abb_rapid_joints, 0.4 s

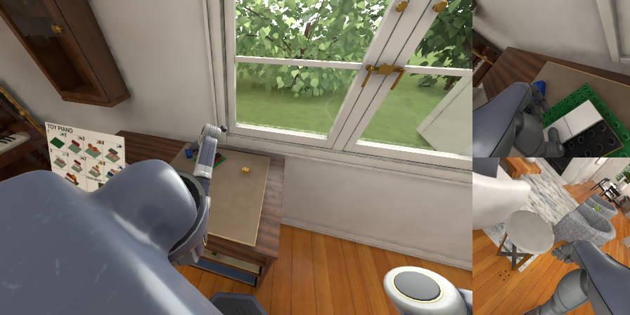R joints -13 68 42 96 -102 -115 47, 365 -419 1054, 2 -1 -100, -65 -76 -1, 96, tips 15 -12 123, 21 106 124, 4 106 125, -13 107 122, -28 104 102. L joints 57 39 -14 71 -20 -85 50, 379 658 824, 0 0 -100, 12 -99 0, 17, tips 17 -25 104, 17 -70 107, 6 -43 74, -10 -40 66, -21 -39 59. Torso joints 543. Base. Head 48 43. Camera 87 60 1410, 49 55 -68, 75 -67 0
T_ROB_R: MoveAbsJ [-13.2,68.4,42.2,96.1,-101.7,-114.8,46.6], vmax, fine, tool0;
T_ROB_R: g_MoveTo 96.0;
T_ROB_R: Set_thumb [14.9,-12.0,123.1];
T_ROB_R: Set_index [21.1,105.7,124.2];
T_ROB_R: Set_middle [3.9,106.3,125.3];
T_ROB_R: Set_ring [-12.6,106.7,121.6];
T_ROB_R: Set_little [-28.1,104.4,102.2];
T_ROB_L: MoveAbsJ [57.2,38.7,-14.3,70.8,-19.7,-85.2,50.2], vmax, fine, tool0;
T_ROB_L: g_MoveTo 17.0;
T_ROB_L: Set_thumb [16.8,-24.8,104.0];
T_ROB_L: Set_index [17.0,-70.2,107.3];
T_ROB_L: Set_middle [6.3,-43.3,74.2];
T_ROB_L: Set_ring [-9.9,-40.1,65.8];
T_ROB_L: Set_little [-21.4,-38.9,59.3];
Set_torso [543.4];
Set_base [0.0,0.0,0.0];
Set_head [48.3,43.0];

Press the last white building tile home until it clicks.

T_ROB_R: MoveAbsJ [-13.4,68.5,42.0,95.8,-102.0,-115.0,46.8], vmax, fine, tool0;
T_ROB_L: MoveAbsJ [57.0,37.5,-14.7,69.2,-20.5,-83.4,51.2], vmax, fine, tool0;
T_ROB_L: g_MoveTo 20.0;
T_ROB_L: Set_thumb [17.5,-22.1,107.3];
T_ROB_L: Set_index [17.0,-69.9,107.3];
T_ROB_L: Set_middle [6.3,-43.4,73.6];
T_ROB_L: Set_ring [-10.0,-39.7,65.4];
T_ROB_L: Set_little [-21.1,-38.9,59.4];
Set_torso [542.5];
Set_head [48.1,43.0];
